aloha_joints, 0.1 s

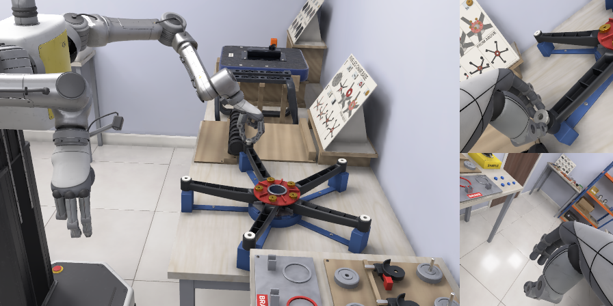R joints 103 122 -105 124 -115 91 -79, 365 -579 1093, 0 0 -100, 17 -99 0, 38, tips 14 24 134, 26 77 136, 7 78 135, -11 44 71. L joints 72 57 -94 103 41 -51 85, 709 217 907, -4 -2 -100, -100 1 4, 17, tips 16 -33 134, 26 -67 135, 7 -65 135, -11 -47 60. Torso joints 762. Base. Camera 640 -1289 1620, 0 89 -46, 100 2 4
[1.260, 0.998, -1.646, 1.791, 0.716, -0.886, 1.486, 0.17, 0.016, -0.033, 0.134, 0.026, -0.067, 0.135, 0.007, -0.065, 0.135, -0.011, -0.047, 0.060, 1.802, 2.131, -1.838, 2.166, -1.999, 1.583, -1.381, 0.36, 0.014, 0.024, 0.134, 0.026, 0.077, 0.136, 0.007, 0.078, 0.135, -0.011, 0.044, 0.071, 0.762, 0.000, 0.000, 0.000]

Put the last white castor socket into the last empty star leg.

[1.239, 0.993, -1.644, 1.805, 0.635, -0.913, 1.526, 0.02, 0.017, -0.055, 0.126, 0.024, -0.054, 0.130, 0.006, -0.056, 0.132, -0.011, -0.046, 0.061, 1.802, 2.132, -1.838, 2.166, -1.999, 1.582, -1.381, 0.36, 0.014, 0.024, 0.134, 0.026, 0.077, 0.136, 0.007, 0.078, 0.135, -0.011, 0.044, 0.071, 0.762, 0.000, 0.000, 0.000]
